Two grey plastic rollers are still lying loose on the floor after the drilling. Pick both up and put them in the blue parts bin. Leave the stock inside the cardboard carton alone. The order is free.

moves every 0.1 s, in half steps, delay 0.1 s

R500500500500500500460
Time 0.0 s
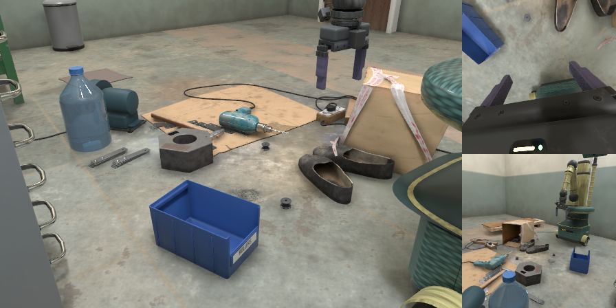C527 R561566477500600501583500556110e581436451

R496504512502500502460
R491508532506502504460
R484516562510502506481
R475526587514502508500
R471532601516504511500
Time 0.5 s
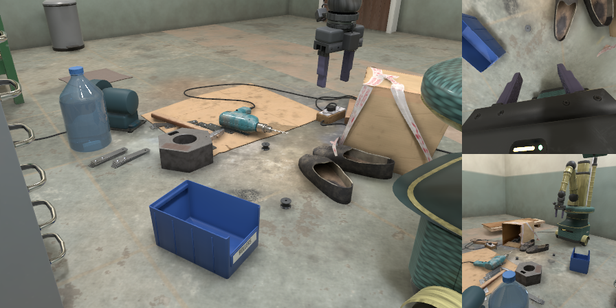C527 R558569487496600506583500555068e580438455

R471532605516504511500
R471530607518504513500
R471532605518504513500
R471532605518504511500
R471534605520502511500
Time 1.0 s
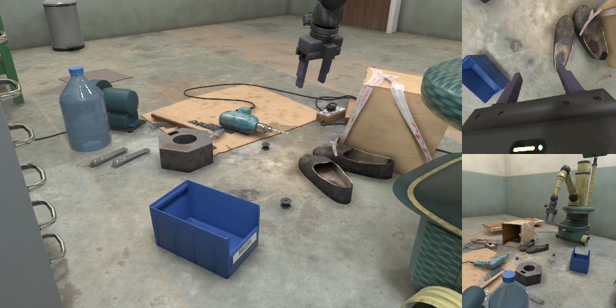C527 R550577515487597521585500552068e578450470

R471532605520502511500
R471532605518504511500
R471534603518504513500
R471534603518504513500
R471534603520504511500
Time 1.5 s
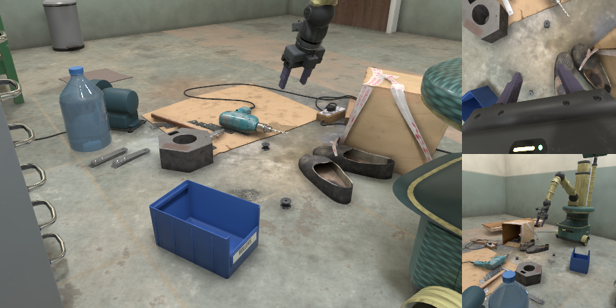C527 R543587543479590537587500549068e577466484

R471536603520504511500
R473536603518504511500
R473536603518504511500
R471538601520504511500
R473540601520504509500
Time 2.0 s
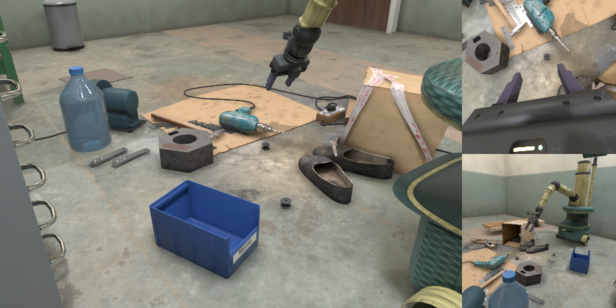C527 R535597571473581552589500546068e576487495

R475540597518502509500
R477538585518502509500
R482532563514502506500
R487522540510502504500
R493510520
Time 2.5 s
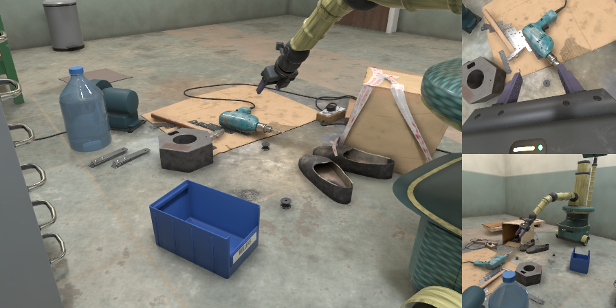C527 R530607593469571563590500544068e576517499

R496502506502500502500
hold
hold
hold
R500504500
R500512500e500514500
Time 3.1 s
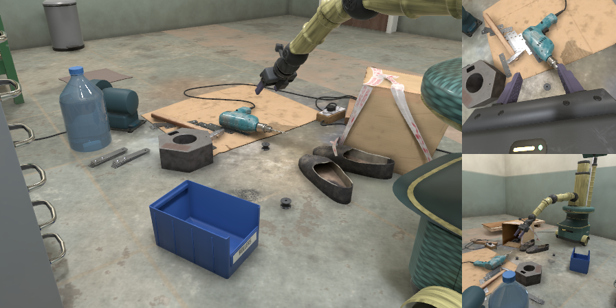C527 R529607595468570565590500544068e577522499

R500524500e500524500
R500536500e498536500
R500546500e498546500
R500552500e500554500
R500554500e500556500
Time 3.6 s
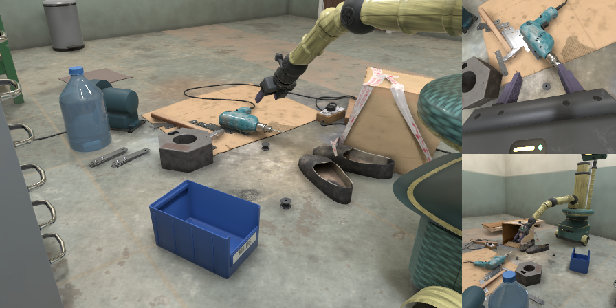C527 R529617595469570565590500544068e576530499

R500550500e500552500
R498546500e500548500
R500544500e500546500
R500540500e500540500
R500538500e500538500
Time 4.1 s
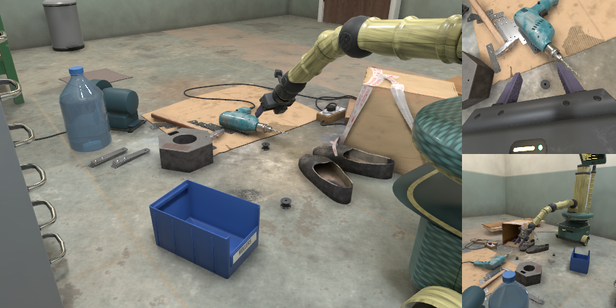C527 R529630595469570565590500544068e577544499

R500542500e500542500
R500544500e500544500
R500544500e500544500
R500546500e500546500
R500544500e500544500
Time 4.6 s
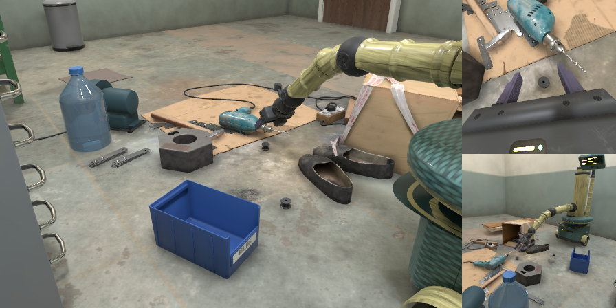C527 R529642595469570565590500544068e577555499

R500538500e500538500
R500526500e500526502
R500514500
hold
hold
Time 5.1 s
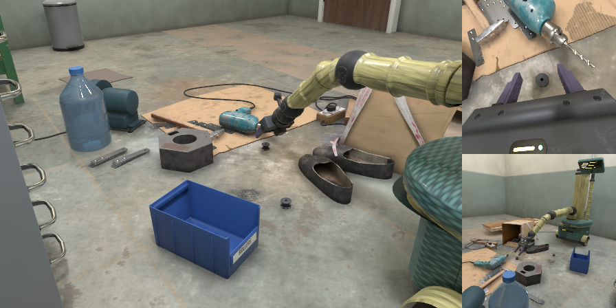C527 R529650595468570565590500544068e577564499

R500518498
R500532498
R500544498
R498544500
R498542498
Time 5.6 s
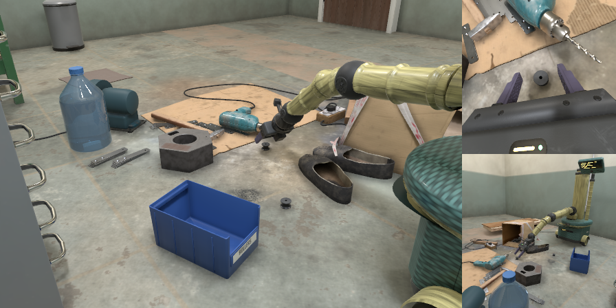C527 R529657594469570564590500544068e577570499

R500530500500500500460
R500516500500500500460
R500506500502500500460
R500502500502500500462
R500502500500500500500
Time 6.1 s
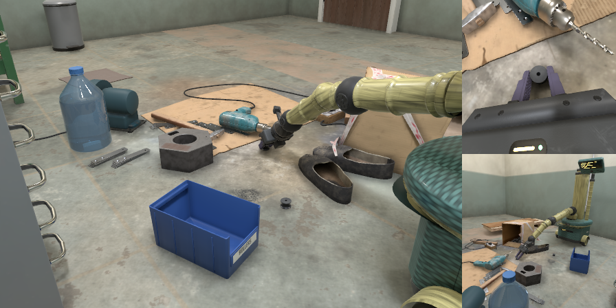C527 R529662594469569565590500544031e578580497

hold
hold
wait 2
R500480500
R498458496500498500500
R491430482500494500500
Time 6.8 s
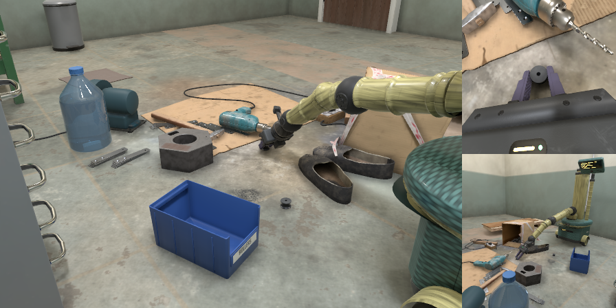C527 R529661594469569565590500544030e577578497

R481420463498490500500
R470416445498490498500
R464428429496490498500
R459440419496490498500
R457450415498490500500
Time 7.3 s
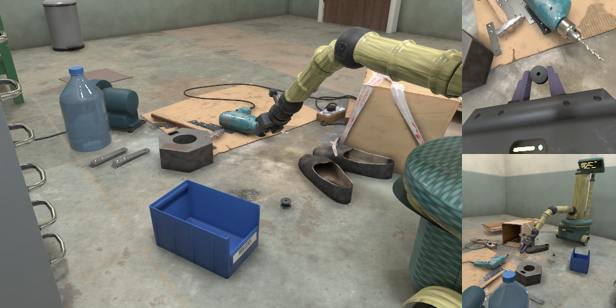C527 R523642583464570562586500550030e574547497

R453458410498488500500
R453464408498488498500
R453468406498490498500
R451472406498490498500
R451476406498490498500
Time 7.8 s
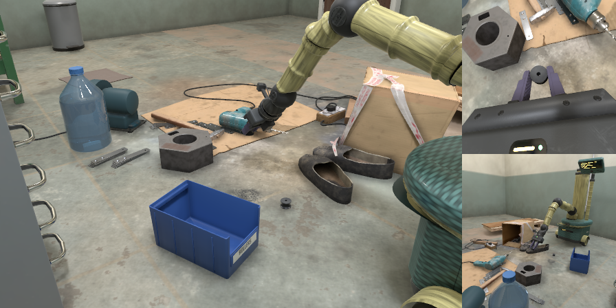C527 R510631559459571556581500559030e566528487

R451480404498490500500
R453482404498490500500
R451486404498490498500
R451488402498490498500
R451490404500490498500
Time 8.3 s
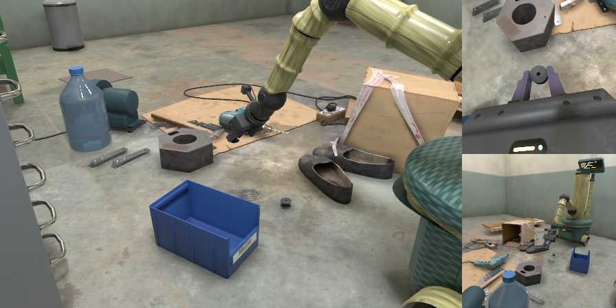C527 R497625533454573551575500566030e556518472

R451492404500490500500
R451494402498490500500
R451496402498488498500
R451500402498488498500
R451502402498490498500
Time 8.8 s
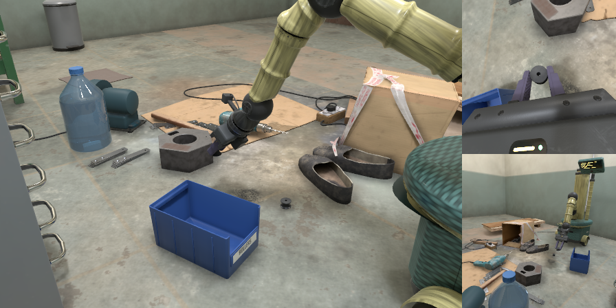C527 R484623506450574546568500574030e547514454

R451504402498490498500
R451508402500490500500
R453510404500490500500
R455514411498490498500
R460514423498492498500
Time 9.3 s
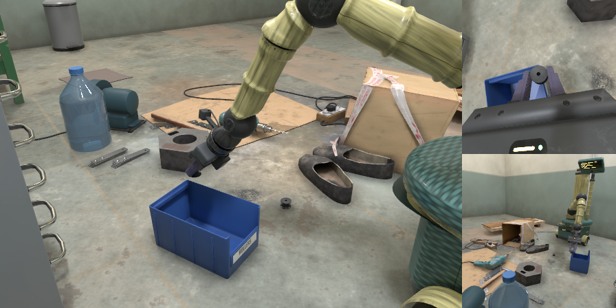C527 R470625480447575540560500580030e539515435

R472512443500494500500
R483510465500496500500
R490504486
hold
hold
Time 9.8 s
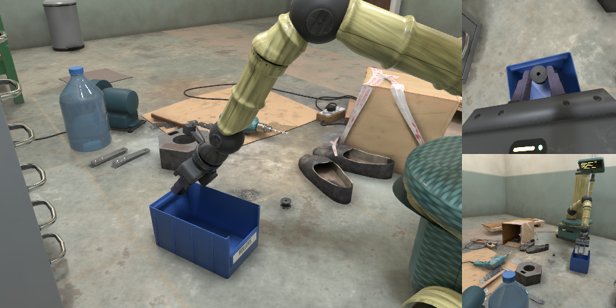C527 R463628467446576537556500583030e535519425

R502500500
hold
R500508500
R498528500
R498554500
R496576500
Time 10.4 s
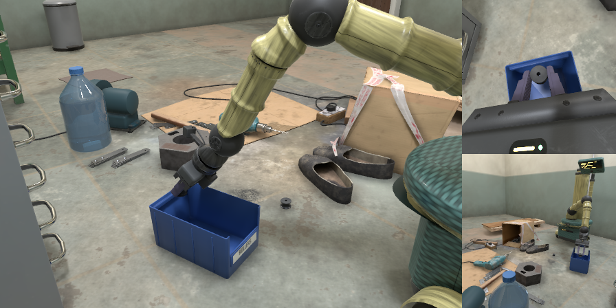C527 R463631467446576537556500583030e534521425

R496590500
R498592500
R500582500
R502566500
R500548500
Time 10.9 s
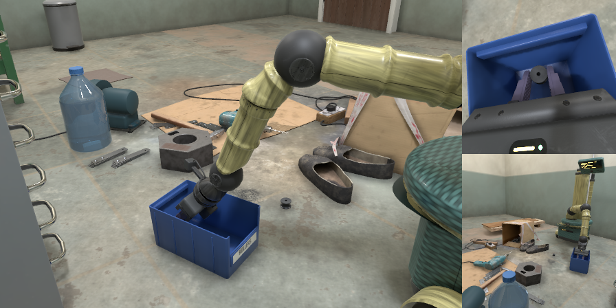C527 R463653467446576537556500583030e529541428

R500530500
R500516500500500500522
hold
hold
hold
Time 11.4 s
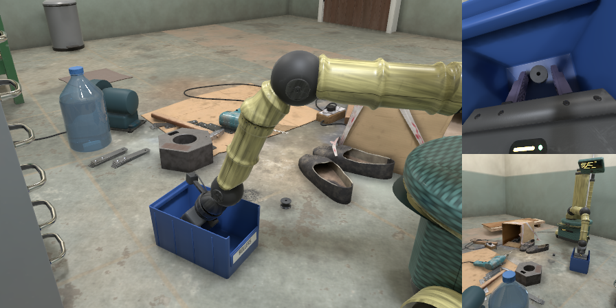C527 R463661467446576537556500583053e529548429

hold
R500500500
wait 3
R500478498500500500516
R500452498
R498420500
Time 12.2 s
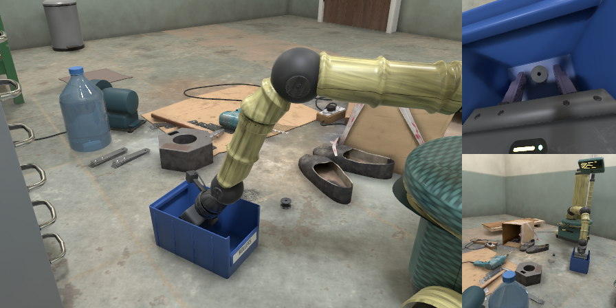C527 R463658467446575537556500583065e529546429

R502400502
R508388504496500494500
R520394507490500486500
R545410517489500482500
R571430530487500480500
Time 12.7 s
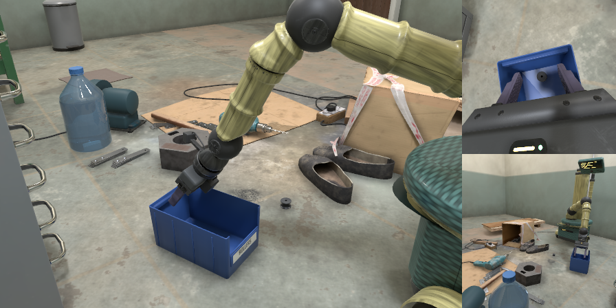C527 R466632468451580533556500583068e534523427

R591458541487500480500
R601482543487500480500
R605506545485500479500
R605518545485500479500
R605528545487500480500
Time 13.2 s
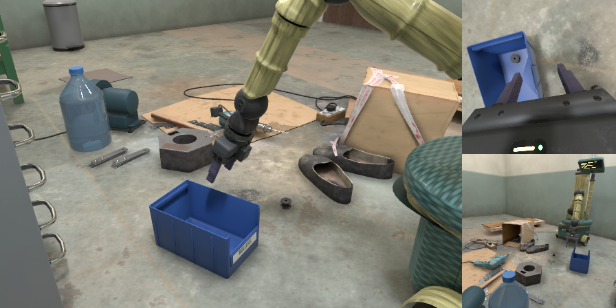C527 R491625479467592522556500583068e546506441

R601534543487498480500
R599542543487500480500
R597548543487500480500
R593554541487500480500
R589558537487500480500e510542552
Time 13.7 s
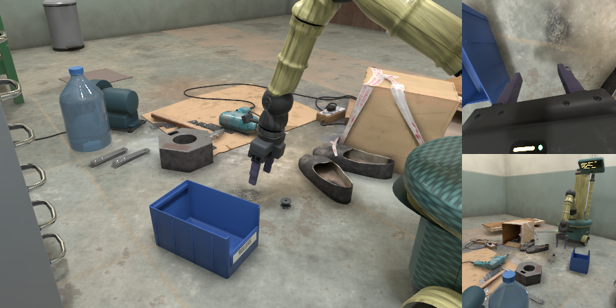C527 R519636490485598510556500583068e554507460

R577560532487500482500e503550544
R563558528489500484500e501550538
R543544517492500488500
R524530509496500492500
R510514504
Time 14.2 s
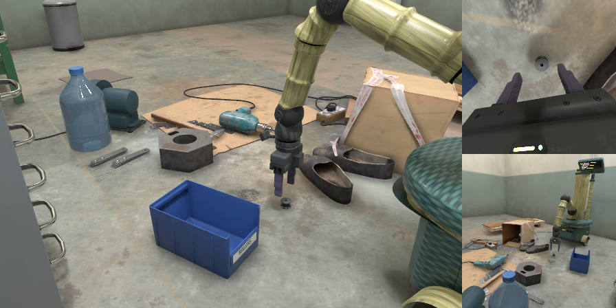C527 R536651497499600500556500583068e555519472

hold
R500498500
hold
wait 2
R500514500
R500530500
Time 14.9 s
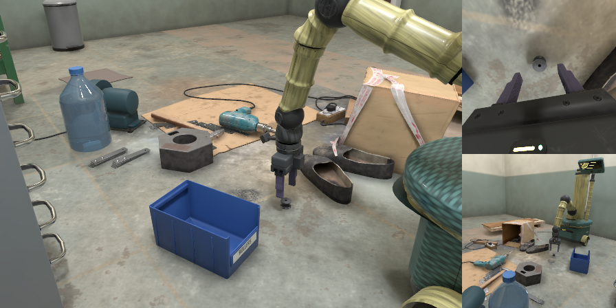C527 R536652498500600500556500583068e555521472

R502544500
R500548500
R500542500
R500530500500500500460
R500516500500500500460
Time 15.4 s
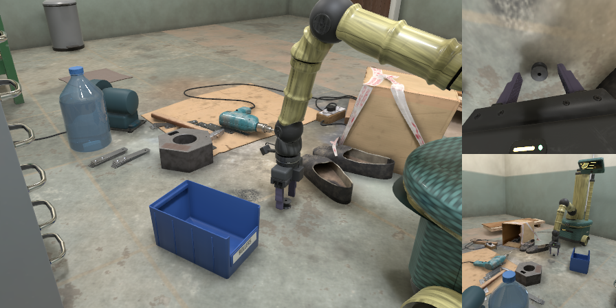C527 R536663498500600500556500583068e553530475

R500508500500500500460
R500502500500500500466
hold
hold
R500482498
R498458496
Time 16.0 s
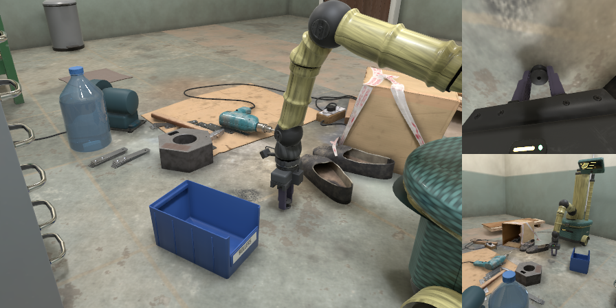C527 R536665498500600500556500583030e553532476

R488428488
R479410475
R467408461
R456418449
R448430438
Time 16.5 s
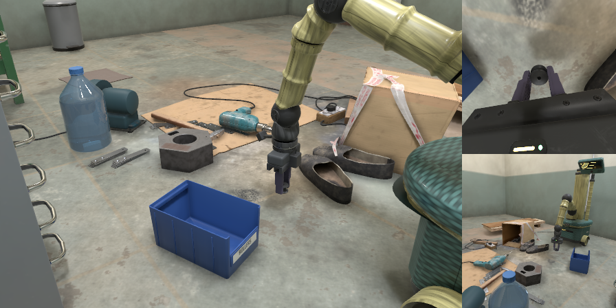C527 R532646492500600500556500583030e553516467

R444440432
R440450430
R436458426
R434466424
R434474422
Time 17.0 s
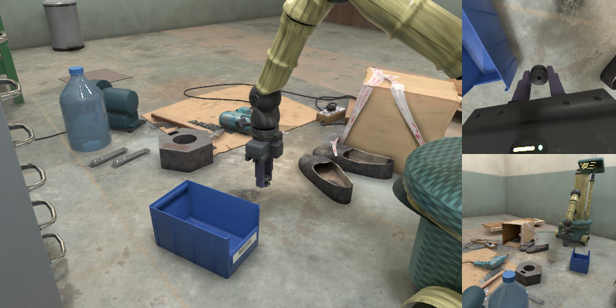C527 R516631474500600500556500583030e548506447

R431484420e474506427
R432492422e472516429
R438506426
R448514438
R461516455
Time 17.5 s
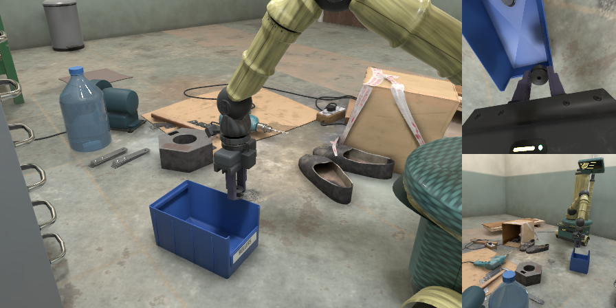C527 R498627453500600500556500583030e542508428

R477514473
hold
R498502498
hold
hold
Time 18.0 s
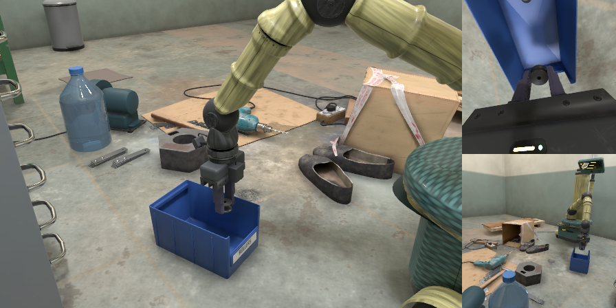C527 R492630447500600500556500583030e539512424

R500520500
R500544500
R500570500
R500586500
R500594500
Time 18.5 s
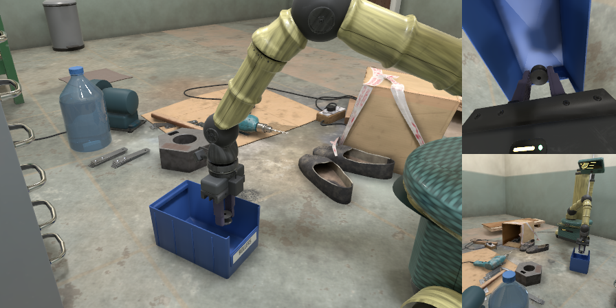C527 R492642447500600500556500583030e536518425

R498588500
R500574500
R500558500
R500538500
R500524500500500500522
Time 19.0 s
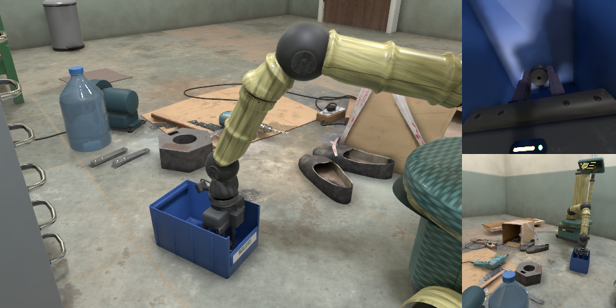C527 R492662447500600500556500583030e530536428

hold
hold
hold
R500500500
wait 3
R500480500
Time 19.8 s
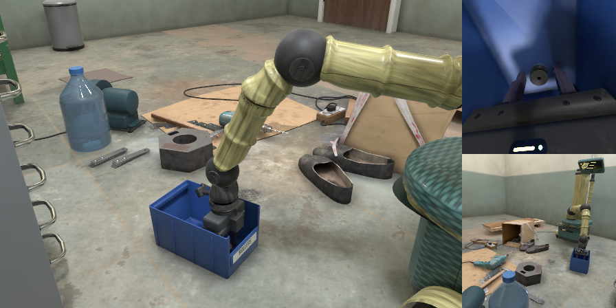C527 R492664447500600500556500583052e530539429

R500456500
R500430500
R500412500
R500400500
R500398500
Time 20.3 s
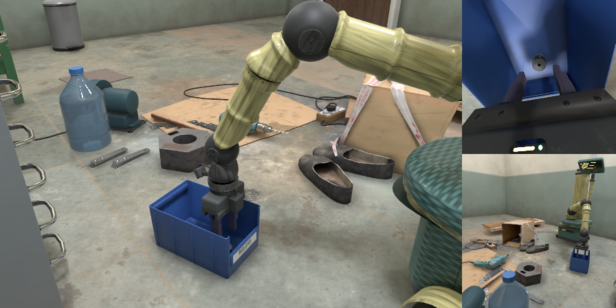C527 R492648447500600500556500583052e533527427

R500400500
R500402500e531434479
R500410500
R500420500
R500444500
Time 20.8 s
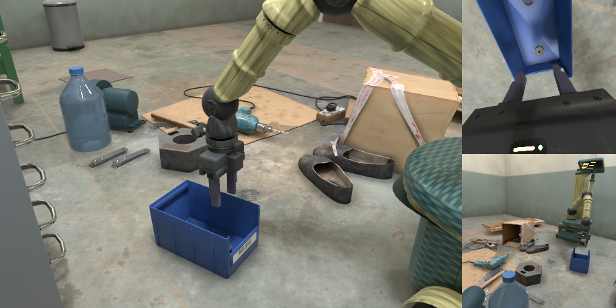C527 R492622447500600500556500583052e541508423

R500466498
R500486500
hold
hold
hold
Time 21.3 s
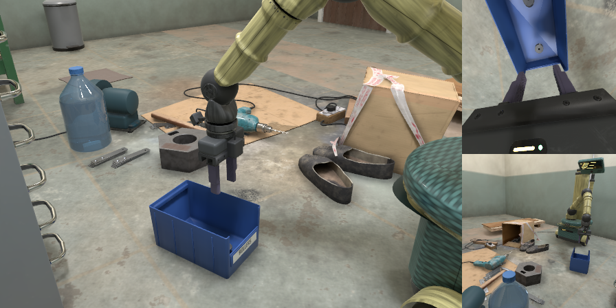C527 R492615447500600500556500583052e544503422

hold
R500498500
hold
hold
hold
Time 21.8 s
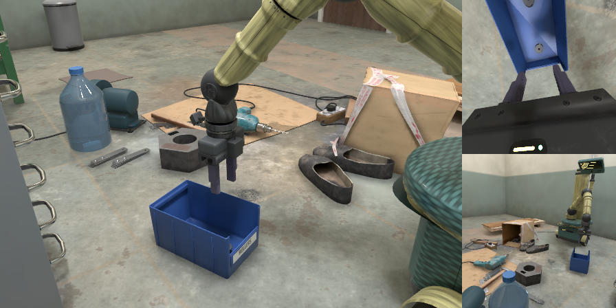C527 R492615447500600500556500583052e544503422

done
